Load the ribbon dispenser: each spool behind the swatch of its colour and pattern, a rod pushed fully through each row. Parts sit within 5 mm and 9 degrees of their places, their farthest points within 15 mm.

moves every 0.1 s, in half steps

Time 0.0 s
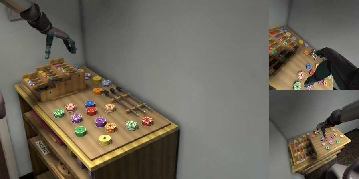C527 R417625577500600500575500566096t515488623i521606624m504606625r487607622l472604602e363517497

R500498498
R500494498
R500480498e500482498
R500460498e500464498
R501442498e497448497
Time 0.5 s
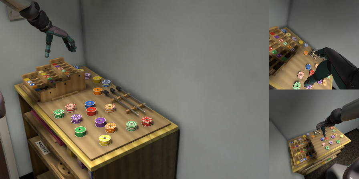C527 R417623577500600500575500566096t515488623i521606624m504606625r487607622l472604602e362516497

R501436498e497444497
R501438496e497444497
R499450496e503444503
Re504458507
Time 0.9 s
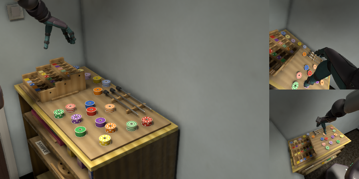C527 R417613577500600500575500566096t515488623i521606624m504606625r487607622l472604602e362507497

R500486498
hold
hold
hold
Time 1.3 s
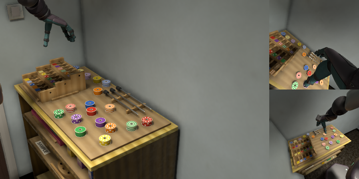C527 R417611577500600500575500566096t515488623i521606624m504606625r487607622l472604602e363504498

B500501500
B504508497
B509522491
B516536486
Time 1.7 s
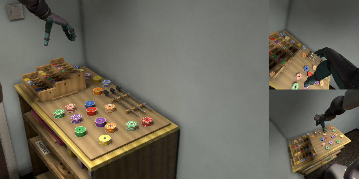C527 R417611580500600500576500565096t515488623i521606624m504606625r487607622l472604602e361504501

B520546483
B521549482
B519545483
B516535486
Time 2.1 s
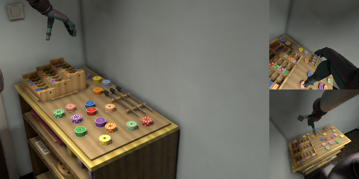C527 R415611599500600499579500561096t515488623i521606624m504606625r487607622l472604602e356504521

B510521491
hold
hold
hold
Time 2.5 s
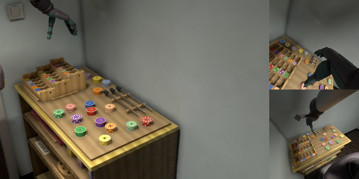C527 R415611600500600500580500560096t515488623i521606624m504606625r487607622l472604602e355504526

hold
hold
hold
hold
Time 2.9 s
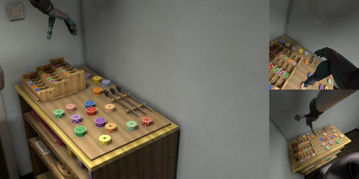C527 R415611601500600500580500560096t515488623i521606624m504606625r487607622l472604602e355504526

hold
hold
Ri498500500m500487500r500495501
Ri496500500m500461491r500472499l501485506
Ri495500500m501444468r501440477l505454502
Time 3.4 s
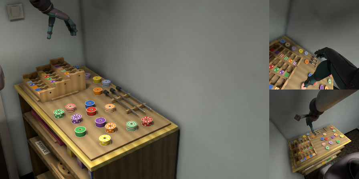C527 R415611601500600500580500560096t515488623i520606624m504598625r487603622l472604603e355504527

Rm502455454r502442452l507437477
Ri498500500m502478461r505468448l506454454
Rm501495480r502494469l504483458
Rr500500490l500500480
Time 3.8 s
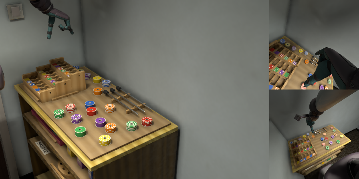C527 R415611601500600500580500560071t515488623i516605624m506544576r490540569l478537566e355504527

Rr500500498l500502495
Rr500500498l501501498
R498500500
R495502505500498502500r500500499
R492506510503494503500
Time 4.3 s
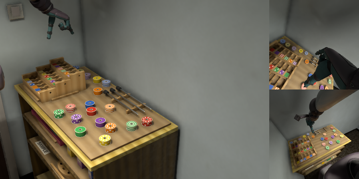C527 R415611601500600500580500561072t515488623i515606624m506544575r490540566l479539560e355504527

R490510517504492507500
R487514524506490509500
R485516531508488508500
R484518537510486508500e520506524
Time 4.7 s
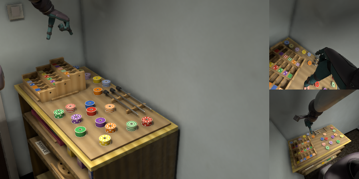C527 R413613605496600502577502564072t515488623i515606624m506544575r490540566l479539560e358504529

R485518541512486507500e524506529
R489518546514486507500e527508533
R495518548514488507500e533510533
R504518549515490502500e537512532
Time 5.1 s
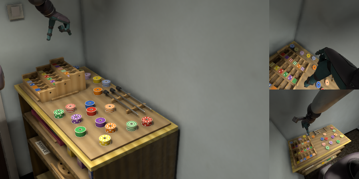C527 R411617613491599508571500570072t515488623i515606624m506544575r490540566l479539560e362505534

R510518547516494500500e539514534
R519520543516496496500e541516533
R526522539513500495500
R532526531508504492500
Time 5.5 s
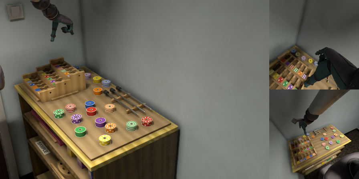C527 R413620621491598516569494572072t515488623i515606624m506544575r490540566l479539560e368508539

R536530522504508491500e543520533
R538534513500510490500e543520531
R540540503496512491500e542522529
R539542492492514492500e541522525
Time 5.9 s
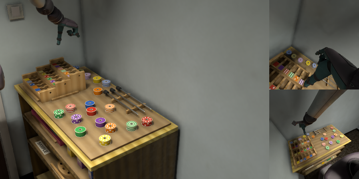C527 R420625624497598517572490569072t515488623i515606624m506544575r490540566l479539560e375511544

R534544486488514493500e539522523
R530544478486514495500e536520520
R523546476483512498500e531520519
R517542475484510500500e529518518
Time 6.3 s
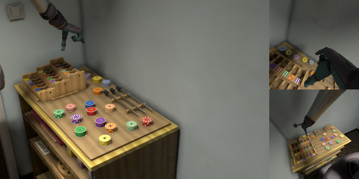C527 R424632622501599511576492564072t515488623i515606624m506544575r490540566l479539560e380514547

R512538474484508502500e524516515
R506532476486506501500e521514511
R503526481488506501500
R501518485
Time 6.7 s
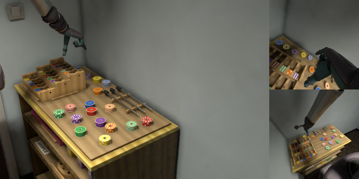C527 R427638618500600502579498561072t515488623i515606624m506544575r490540566l479539560e384516549

R501510489494502501500
R501504494
hold
hold
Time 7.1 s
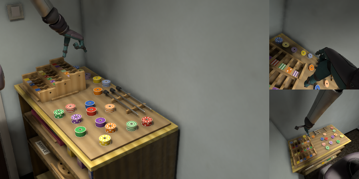C527 R427640617500600499580501560072t515488623i515606624m506544575r490540566l479539560e384517550

hold
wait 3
R499496494
hold
hold
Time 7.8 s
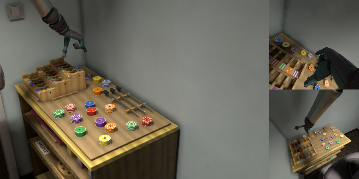C527 R427640617500600499580501560072t515488623i515606624m506544575r490540566l479539560e384517550

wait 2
R500494498497500497500t500510502i500490502
R500494502492500494500t500512501i500489501
R507502513485500491500t500513501i500486501
R516520525479502489500t500511500i500490500
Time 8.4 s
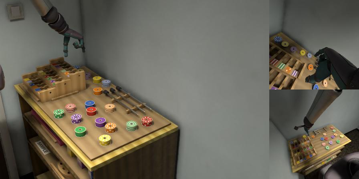C527 R427639617502600496580501560053t515500625i515593625m506544575r490540566l479539560e384517551

R527544541471502484500t500504500i500494500m500500499l500500499
R534564555465502482500t500516500i500484500m500500497r500500498l500500498
R541580568460500479500t500504500i500496500m500500499r499500500l500500499
R545588573457500478500t501515499i501487499m500500498r500501498l500500498
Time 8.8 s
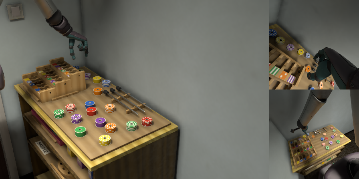C527 R432646623510598481580503559036t515511625i515580626m506544573r490540565l479539559e389527563

R547594575457500478500t500495500i500507500m500500502r500500501l500500501
R547596575457502476500
R547596575457502476500t499491500
R544596571457502476500
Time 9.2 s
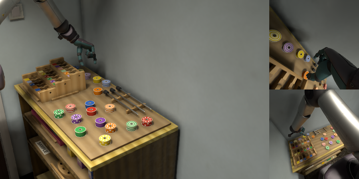C527 R441663636522587456582508557041t515508625i515585626m506544574r490540566l478539559e393549582

R540592562459500477500
R533586550461500477500
R522572532464500480500
R511558518471500482500
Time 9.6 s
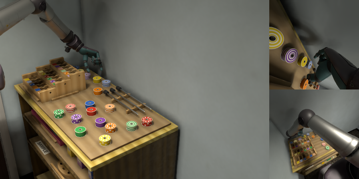C527 R447676645531571437583511554043t515507625i515586626m506544575r490540566l478539560e391576595

R502542508478500487500
R498528500483500490500
R500516498
hold
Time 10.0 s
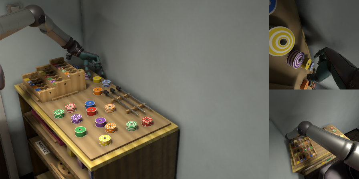C527 R447682646535562430584512553043t515507625i515586626m506544575r490540566l478539560e387590598

R502502500
hold
hold
hold
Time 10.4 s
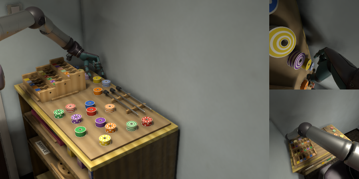C527 R448682646536561429584512553043t515507625i515586626m506544575r490540566l478539560e387591598

hold
R499518494t500504500i499496500
R498538492
R496544493t500504500i500496500
R497534495t500503500i500496500
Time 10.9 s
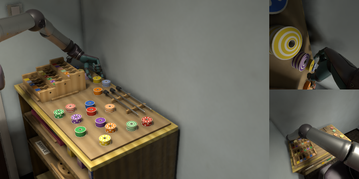C527 R447687645535561429584512553037t515511625i515582626m506544575r490540566l478539560e387595598

R499518496t500503500i500496500
Rt500503500i500495500
Rt500503500i500495500
R500500498t500504500i500494500
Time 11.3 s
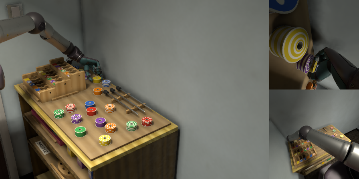C527 R447689645536561430584512553031t515514625i515577626m506544575r490540566l478539560e386597598

Rt500504500i500494500
Rt500504500i500493500
Rt501503499i501496499m500500499
R499496496t501506499i501493498m500500497r500501498l501500498
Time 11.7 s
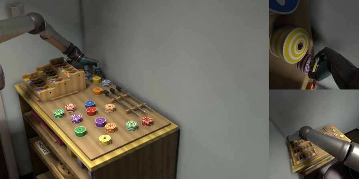C527 R447689645536561430584512553028t515516624i515573626m506544574r490540566l478539559e386597598

R499484496t501507499r500500497
R499468496t500508499i500493499m500500497r500500497l501500497
R501442498m500500497r500500497e501446504
R500420498m500500497r500500497l500500498
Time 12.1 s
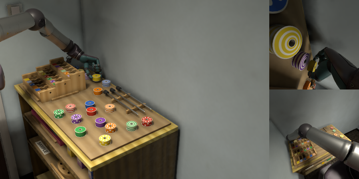C527 R447684645536561430584512553027t515516624i515573625m506544570r490540562l479539556e387593598

R497404497
R488400495502498501500i501492499m500500497r500501498l500500498
R467408492512496505500
R439418488521494509500
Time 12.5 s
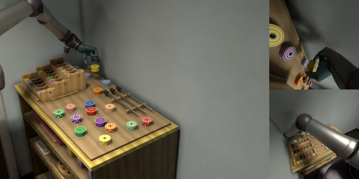C527 R445669645536564432583511555027t515516624i515573626m506544567r490541560l479540554e387577597

R409430481531492515500m500500499r500501499l500501499
R387442476537490518500
R374454473542488521500e470364452
R370464472545488522500
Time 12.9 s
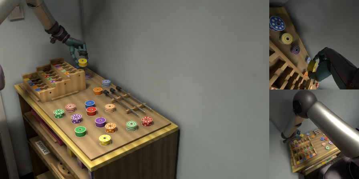C527 R427661643533580449579507561027t515516624i515573626m506544566r490542559l478541553e384554590

R367474471545488522500
R367478471545488522500
R367484471545486522500
R370486472545486524500
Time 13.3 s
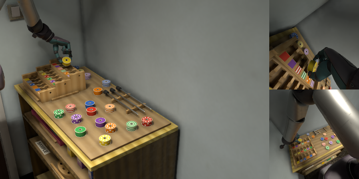C527 R409658640527591470574500567027t515516624i515573626m506544566r490542559l478541553e378538583

R372488472545488524500
R373492471545488524500
R378494472547488523500
R382498473546488522500
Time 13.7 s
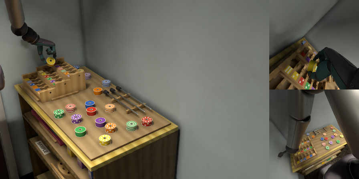C527 R386657637516599499569490572027t515516624i515573626m506544566r490542559l478541553e372530578

R389504474546488522500
R395510476545486522500
R411516481545486522500
R426522483543488522500
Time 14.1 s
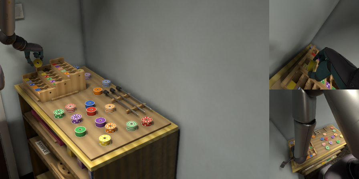C527 R370659635504597523565479573027t515516624i515573626m506544566r490542559l478541553e374532579

R450534488538488521500e557574539
R471544491535490518500e564588542
R486550493531490515500
R494550493526492514500
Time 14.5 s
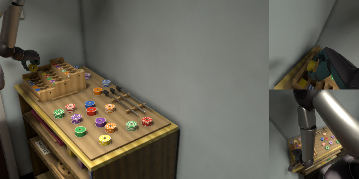C527 R365666634493591541563472572027t515516624i515573626m506544566r490542559l478541553e383544585

R499544494519494510500
R497538495
R499524496507498502500
hold
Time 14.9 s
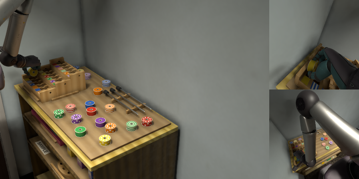C527 R364671634489588546563470572027t515516624i515573626m506544566r490542559l478541553e388555589

R501504498
hold
hold
hold
R502506500500502500500
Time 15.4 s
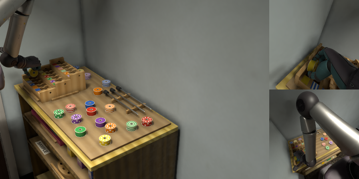C527 R364672634489588547563469571027t515516624i515573626m506544566r490542559l478541553e388556589

R502512500
R499514502
R497510505502502501500
R498512500507502504500
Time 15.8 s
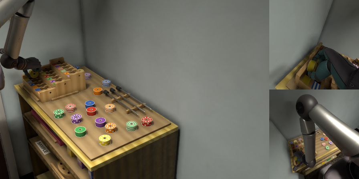C527 R364674635489587548564469571027t515516624i515573626m506544566r490542559l478541553e388558590

R503514495513500509500
R509516487523500517500
R511512485530500521500
R509510485525500519500
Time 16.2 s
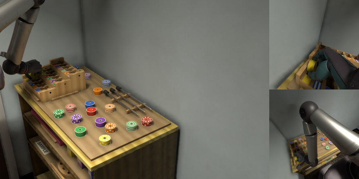C527 R365676634483580558566466567027t514517624i515573626m506544566r490542559l478541553e393565590

R505508488
R502506493506500507500
hold
hold
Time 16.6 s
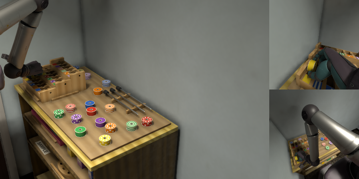C527 R365676634480576562567465565026t514517624i516574626m506544566r490542559l478541553e396569590

hold
Rt500504500i500493499
R499502496t500501500i500498500
R499500496t500499500i500501500
R499498496t500497500i500503500
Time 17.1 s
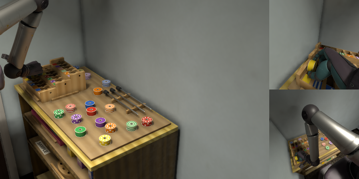C527 R365676634479576562568465565028t514516624i516574626m506544566r490542559l478541553e396569590

Rt500495500i500505500
R501494498t500489500i499514499m500500504r500499503l500499502
R500482498500500498500t500489500i499511499m500500506r500499505l500499504
R500470498496496493500t500490500i499506500m500500506
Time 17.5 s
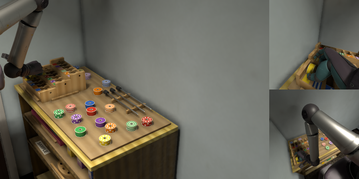C527 R366675633479576561568466565043t515507624i515586625m506544569r490541562l478540555e396568589

R498460499494492483500t501496500m500500504r500500504l501500504
R498456499491486473500t501502500i500499500l500500502
R506458499489482466500t500504500m500500502
R516462498487480462500m500500501l500500501
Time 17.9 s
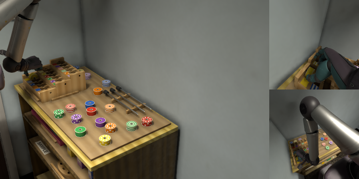C527 R366669633485581557559461571044t515505624i515586625m506544574r491541565l478539559e392559589

R541464498486478458500
R564466499485478456500
R590468496485476456500
R606470496485476456500
